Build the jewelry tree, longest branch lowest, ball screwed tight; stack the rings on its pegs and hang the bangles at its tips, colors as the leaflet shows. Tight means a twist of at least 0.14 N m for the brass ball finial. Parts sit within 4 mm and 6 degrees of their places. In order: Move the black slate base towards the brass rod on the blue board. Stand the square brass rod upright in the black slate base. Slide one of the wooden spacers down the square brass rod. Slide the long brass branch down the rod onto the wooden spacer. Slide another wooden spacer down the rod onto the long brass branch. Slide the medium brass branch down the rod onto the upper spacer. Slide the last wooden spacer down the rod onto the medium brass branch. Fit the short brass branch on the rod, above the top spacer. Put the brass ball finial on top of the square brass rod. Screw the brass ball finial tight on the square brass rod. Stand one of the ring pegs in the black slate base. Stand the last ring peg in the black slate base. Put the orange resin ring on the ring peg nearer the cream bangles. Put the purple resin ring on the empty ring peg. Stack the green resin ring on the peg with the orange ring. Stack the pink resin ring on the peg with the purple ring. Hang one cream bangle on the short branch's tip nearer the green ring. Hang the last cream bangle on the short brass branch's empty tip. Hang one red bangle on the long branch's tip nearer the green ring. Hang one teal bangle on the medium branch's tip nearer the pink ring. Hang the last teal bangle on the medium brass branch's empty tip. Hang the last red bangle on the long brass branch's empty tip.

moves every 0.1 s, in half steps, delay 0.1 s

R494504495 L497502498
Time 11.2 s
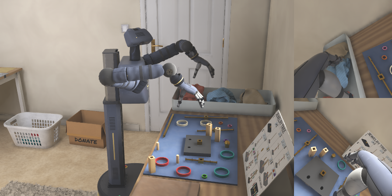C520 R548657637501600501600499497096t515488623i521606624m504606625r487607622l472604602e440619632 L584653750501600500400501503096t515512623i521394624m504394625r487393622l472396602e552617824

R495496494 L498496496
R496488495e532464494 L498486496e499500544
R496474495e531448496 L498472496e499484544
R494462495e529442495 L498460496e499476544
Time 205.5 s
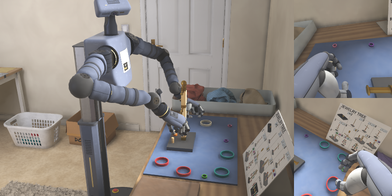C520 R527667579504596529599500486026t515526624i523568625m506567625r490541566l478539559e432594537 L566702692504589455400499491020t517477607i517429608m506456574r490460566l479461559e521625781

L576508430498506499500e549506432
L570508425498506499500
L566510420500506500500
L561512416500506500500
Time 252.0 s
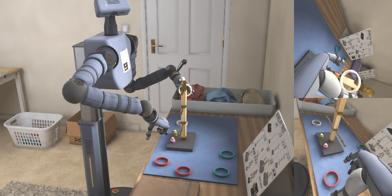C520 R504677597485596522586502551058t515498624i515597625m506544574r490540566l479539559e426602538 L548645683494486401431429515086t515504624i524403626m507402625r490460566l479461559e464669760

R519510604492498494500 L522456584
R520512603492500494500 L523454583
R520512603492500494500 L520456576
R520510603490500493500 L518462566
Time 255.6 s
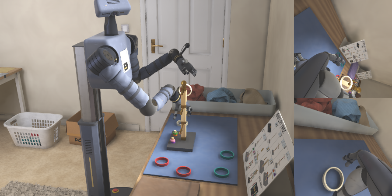C520 R546705713500600500588500548096t515488623i523604625m506595627r490540566l479539559e494654626 L556628715493485401431429515086t515504624i524403626m507402625r490460566l478461560e472660776

hold
R500504500t500505502i500495501m500496500
R500508500t500509502m500496500e508492496
R500512500t500504501i500496500e514488495
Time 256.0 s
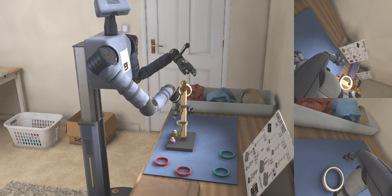C520 R546705713500600500588500548096t515488623i524604625m506605626r490540566l479539559e494654626 L556628715493485401431429515086t515504624i524403626m507402625r490460566l478461560e472660776

R500512497t500505501i500501499m500496500e514490495
R500520497t500503500i500503498e507496498
R500534500i500504498e498502503
R500542500i500504498m500498499
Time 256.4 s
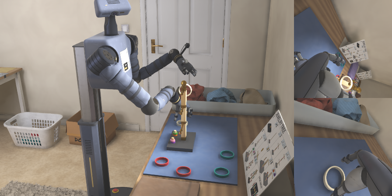C520 R546708712500600500588500548086t515496625i523595627m506599626r490540566l479539559e496653625 L556628715493485401431429515086t515504624i524403626m507402625r490460566l478461560e472660776

R500542500t500500499
R499530502t500504501i500505499m500498500
R499514502t501517501i500498500m500492500r500500498l500500498
R500504500t500499500i501503498m501500500r500500501l500500501
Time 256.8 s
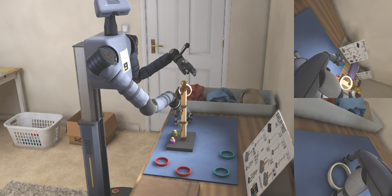C520 R546716712500600500588500548083t515498625i523596627m506596625r490540566l479539559e494654627 L556628715493485401431429515086t515504624i524403626m507402625r490460566l478461560e472660776

Ri501503498r500500501l500500501
Rt500498499i501506498m500496500
Rt500501499i500505498m500495500
Ri500505498
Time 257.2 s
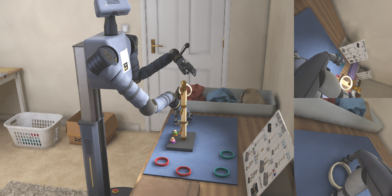C520 R546716712500600500588500548080t515499625i523594628m507594625r490540566l479539560e493654627 L556628715493485401431429515086t515504624i524403626m507402625r490460566l478461560e472660776

Rt500503500i500506498m500495500
Rt500505500i500509497m500495500
Rm500495500
Rt500504500m500495500
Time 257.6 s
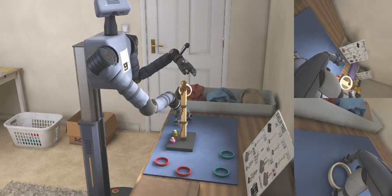C520 R546716712500600500588500548073t515505625i523597627m506588625r490540566l479539560e493654627 L556628715493485401431429515086t515504624i524403626m507402625r490460566l478461560e472660776

Rt500510500i501500500m500494500r500500499l500500499
Rt501528497i500490502m499486498r500500497l501500497
Rt503543491i499482502m499478495
Rt502542490i499485501m499476494r500500497l501501497
Rt502543489i499487500m500472493r500500497l501500497
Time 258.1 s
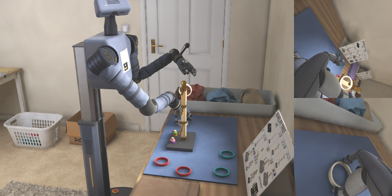C520 R546716712500600500588500548065t516510625i523591628m506588625r490540564l479539558e493654627 L556628715493485401431429515086t515504624i524403626m507402625r490460566l478461560e472660776

Ri499487500m500472493r500500497
Ri499487500r500500497l500500498
Rt502543488i500488500r500500497l500500498
R498490499
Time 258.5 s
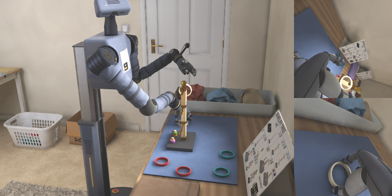C520 R546716712500600500588500548064t516510625i523590628m505587625r491540560l479539555e493654627 L556628715493485401431429515086t515504624i524403626m507402625r490460566l478461560e472660776

R496466495502500501500i500488500r500501498l500501498
R486442482510502500500
R470430457520504497500e494506412
R456428439528502496500t501544488i499489500r499501499l500501499
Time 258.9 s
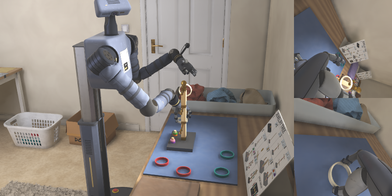C520 R545709711500600503588498547064t516509625i523590628m505587625r491541558l479540552e494655622 L556628715493485401431429515086t515504624i524403626m507402625r490460566l478461560e472660776

R449432431535502497500
R446438429538504496500
R446442429538504496500i499489500r500501499l500501499
R446442432536504495500e425498393
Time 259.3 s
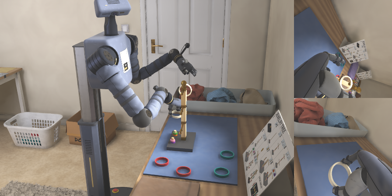C520 R536695699503597524589486544064t515509625i523590628m505587625r490541557l478541551e484658597 L556628715493485401431429515086t515504624i524403626m507402625r490460566l478461560e472660776

R446442432536504495500e421488400
R448444430539504495500e411482405
R449444431539504495500e404476412
R451444433538502496500e402468421
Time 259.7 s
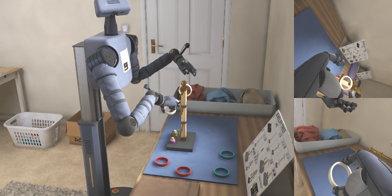C520 R523679683509584553589470533064t515509625i523590628m505587625r490542556l478542551e466657575 L556628715493485401431429515086t515504624i524403626m507402625r490460566l478461560e472659776

R454446432538502496500e400460427
R459448429539504495500e398454435
R464448428539504495500
R471450425538504496500
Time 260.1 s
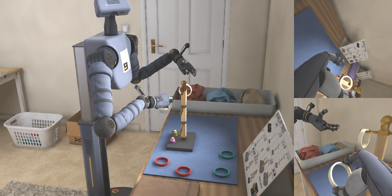C520 R513666668514566574589459520064t515509625i523590628m505587625r490542556l478542551e444649559 L556628715493485401431429515086t515504624i524403626m507402625r490460566l478461560e472660776

R478452423538504496500
R490456420539502495500
R506460416539504495500
R525466414536504495500
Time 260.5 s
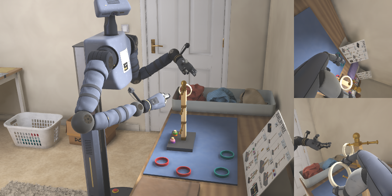C520 R509654652517542589588452506064t515509625i523590628m505587625r490542556l478542551e424638552 L556627715493485401431429515086t515504624i524403626m507402625r490460566l478461560e472660776

R547474415535504494500t501544488i499490500m501473494r500501500
R564484418532504494500
R575490424528502496500
R576492432525502497500
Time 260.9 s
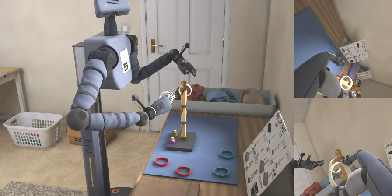C520 R518646634521518596586449490064t514510625i523590628m506587625r490543556l478542551e423635551 L556627715493485401431429515086t515504624i524403626m507402625r490460566l478461560e472660776

R572494444522504497500
R556496472516502499500
R534498508508502499500
R516502522
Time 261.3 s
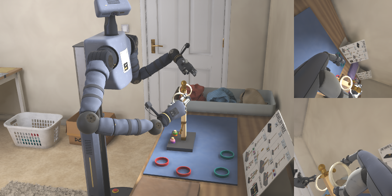C520 R534644623522501597585450481064t513510625i523590628m506587625r490543556l478542551e432640552 L556628715493486401431429515086t515504624i524403626m507402625r490460566l478461560e472660776

R505502514
hold
Rt504543489i499490500m500472493
hold
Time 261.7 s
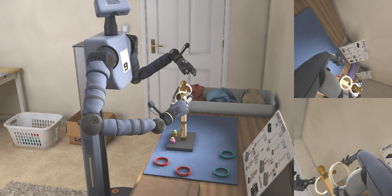C520 R536644626523500597584450480064t513510625i523590628m506587625r490543556l478542551e434643554 L556628715493485401431429515086t515504624i524403626m507402625r490460566l478461560e472660776

hold
hold
hold
hold
R498502509502500501500
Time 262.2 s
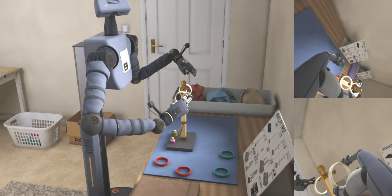C520 R536644626523500597584450480064t514510625i524590628m506587625r490543556l478542551e434643554 L556628715493485401431429515086t515504624i524403626m507402625r490460566l478461560e472660776

R500502520503500500500t505544488i498490500
R503502530503500500500
R506502532
R507506530
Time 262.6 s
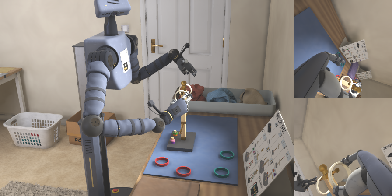C520 R536644630523498597584450479064t515509625i523590628m506587625r490543556l478542551e435645556 L556628715493485401431429515086t515504624i524403626m507402625r490460566l478461560e472660776

R506512525
R504514515
R501516506
hold
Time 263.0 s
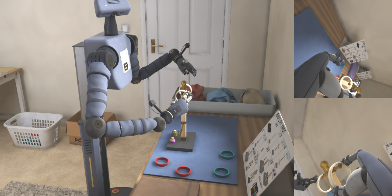C520 R537646635523498597584450479064t516509625i523590628m506587625r490543556l478542551e437649559 L556628715493485401431429515086t515504624i524403626m507402625r490460566l478461560e472660776

R500506500
hold
hold
Rt501534493i499493500m500479496 L490512493502506494500t500498501i500499500
Rt500512499i500498500m500493499 L478522486505512486500t500499501i500501500m500501500
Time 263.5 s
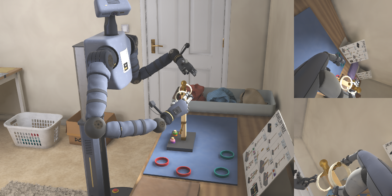C520 R537647635523499597584450479064t516509625i523590628m506587625r490543556l478542551e437649560 L556628715493485401431429515086t515504624i524403626m507402625r490460566l478461560e472660776

Rt500499500i500501500m500501500 L469530479510516480500t500499500
Rt500498500i500502500m500502500 L462536474513520477500
Rt500498500m500504500 L461538473512522474500
Rt500497500m500504500 L461538473513522472500
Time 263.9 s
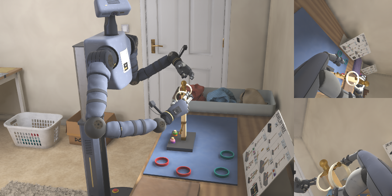C520 R537647635523499597584450479068t515506625i523591628m506589626r490543556l478542551e437649560 L549634710480494402424438519084t515502625i524404626m507403625r490460566l478461560e469661774

Rt500487499i500507498m500509500r500498503l500498504 L461538473515522474500
Rt500489500i500510498m500507500r500497504l500499503 L460536470514522475500
Rt500493500i500511497m500504500r500498506l501498506 L460536470512522474500
R498502496i501510497l500499503 L461536468512522474500
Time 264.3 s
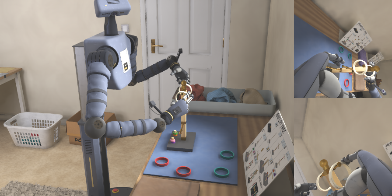C520 R537646635523499597584450479085t515496624i523595627m506597626r490541559l478541553e437649560 L540642704464509407417452527084t515503624i524404626m507403625r490460566l478461560e465662773

R492502474t500502500i501507498l500500503 L464536465513522472500
R486502449i501504499r500500502l500500502 L465536463513522472500
R476504426i500501500r500500502 L465536461514520475500
R465504411i500497500r500500502e458450466 L465536456514520475500
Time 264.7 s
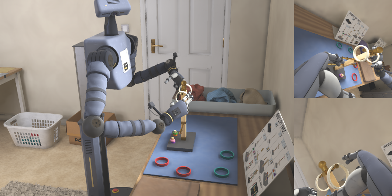C520 R535647629523499597584450479089t515496624i524603625m506597626r490540563l478540557e435646557 L531650697453527416414467538084t515503624i524404626m507403625r490460566l478461560e462663771

R456504406i500494500r500500502l501500501 L467536455513522472500
R450502407 L468536453513522472500
R449502409l500500501 L471538448515520474500e510510483
R448502410 L474538445514520475500e515512476
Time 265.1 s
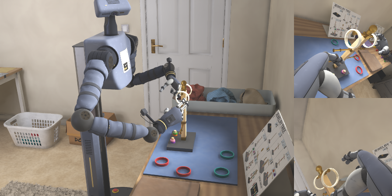C520 R528647611524499597584450479087t515496624i524598625m506597626r490540565l479540559e425634549 L524658688448543426415478548084t515503624i524404626m507403625r490460566l478461560e462664770

R448502410 L473536442512522474500e521512476
R449504411 L474536438513522472500
R452504418 L477536435513522472500
R457502427 L479538431512520474500
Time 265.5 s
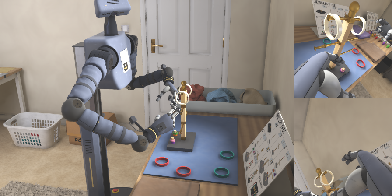C520 R515647589524499597584450479086t515496624i524597625m506597626r490540566l478540559e420620544 L517667675447562443422490561084t515503624i524404626m507403625r490460566l478461560e466667764

R468502443 L482538428512520474500
R479502459 L482538424513520472500
R489504479 L485538421513522472500e531518436
L486536419514522475500
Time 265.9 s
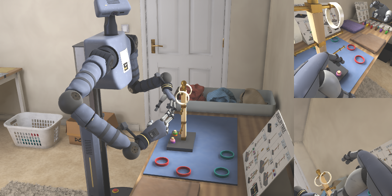C520 R507647576524499597584450479086t515496624i524597625m506597626r490540566l478540559e419612542 L513676659453578458432498573084t515503624i524404626m507403625r490460566l478461560e472670755

R500502500 L488536416514520475500
L491536413513520472500e548504436
L490536410512522471500e575492447
L490536410511522473500e578488444
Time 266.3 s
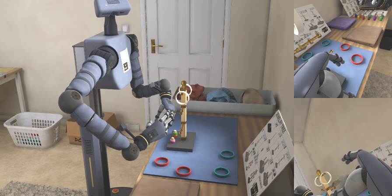C520 R507646575523499597584450479086t515496624i524598625m506597626r490540566l478540559e419612542 L511684641464590474445502583084t515503624i524404626m507403625r490460566l478461560e481673740

L492538411512520474500e553490427
L490538410512520474500
L490538407512520474500
L489538409512520474500e531476413
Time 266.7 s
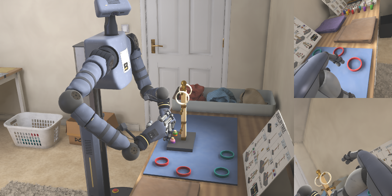C520 R507647575523499597584450479086t515496624i524598625m506597626r490540566l478540559e419612542 L510693621480597488460503592084t515503624i524404626m507403625r490460566l478461560e493670724

L490538417510518477500e547466425
L494536432507516480500e550462437
L497534455504510488500e541468456
L498530473502504494500e529476475
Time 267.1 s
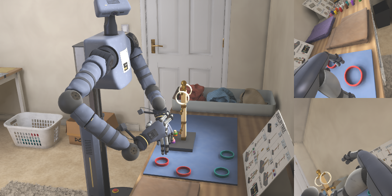C520 R507647575523499597584450479086t515496624i524598625m506597626r490540566l478540559e419612542 L508701604497600499475500597084t515503624i524404626m507403625r490460566l478461560e502664707

L497518490e516488489
L498506499
hold
hold
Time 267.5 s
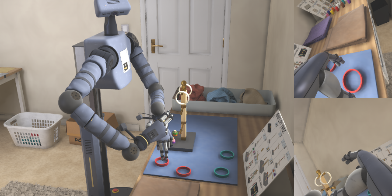C520 R507647575523499597584450479086t515496624i524598625m506597626r490540566l478540559e419612542 L508705600500600500477500597084t515503624i524404626m507403625r490460566l478461560e506661704

L500528500e516492499
L501552498500502500500e527484498
L503554500e525484497
L502544501e518488496
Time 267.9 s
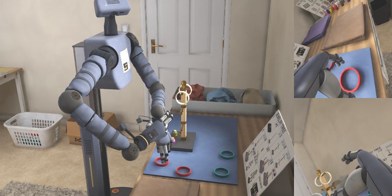C520 R507647575523499597584450479086t515496624i524598625m506597626r490540566l478540559e419612542 L508710600500600500477500597084t515503624i524404626m507403625r490460566l478461560e508659704

L500528503e511492498
hold
hold
Lt500495500i500503500m500504500
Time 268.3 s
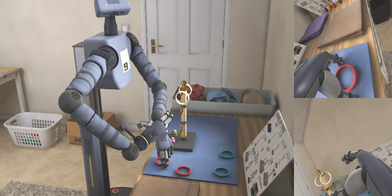C520 R507647575523499597584450479086t515496624i524598625m506597626r490540566l478540559e419612542 L508716600500600500477500597084t515503624i524404626m507403625r490460566l478461560e510658703

Lt500494500i500504500m500505500
hold
Lt500495500i500503500m500505500
Lt500495500i500504500m500505500
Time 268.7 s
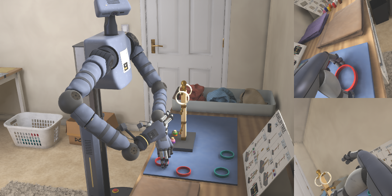C520 R507647575523499597584450479086t515496624i524598625m506597626r490540566l478540559e419612542 L508716600500600500477500597074t515497624i524408626m507407625r490460566l478461560e510658703

Lt500495500m500505500
Lt500495500i500504500m500505500
Lt500501500i500504500m499500500
Lt500499500i500499500m500501500
Lt501482499i499506500m500508499r500500498l501500499
Lt502464494i499514499m500516497r500500497l501500497
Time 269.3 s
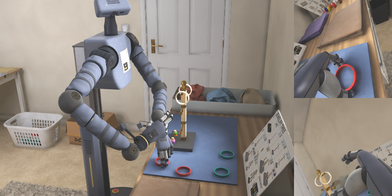C520 R507647575523499597584450479086t515496624i524598625m506597626r490540566l478540559e419612542 L508716600500600500477500597068t515494624i524412626m506411625r490460566l478461560e510658703

Lt503454488i498522498m499523495
Lt503457489i499523498r500500497l501500497
Lt504456488i498525498m500525495r500500497l500500498
Li498525497l500500498
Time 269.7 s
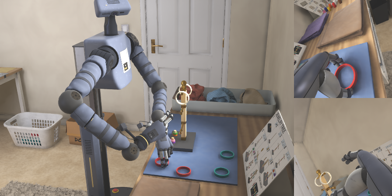C520 R507647575523499597584450479086t515496624i524598625m506597626r490540566l478540559e419612542 L508716600500600500477500597063t515490624i524412625m506412625r490460563l479461557e510658703

Lr500500497l500500498
hold
L500498500t504455487r500499497l500499498
L500476503499498502500e515492506
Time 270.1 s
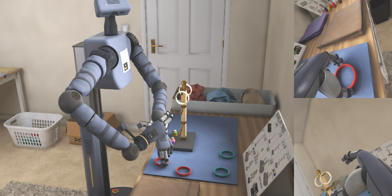C520 R507647575523499597584450479086t515496624i524598625m506597626r490540566l478540559e419612542 L508716600500600500477500597063t515490625i524413625m506413625r490460559l479460554e510658703

L500454513498494503500e537480518
L500456543493486510500r500499498l500499498e533494553
L498468572487480518500e512516590
L497480583483476522500e495524606
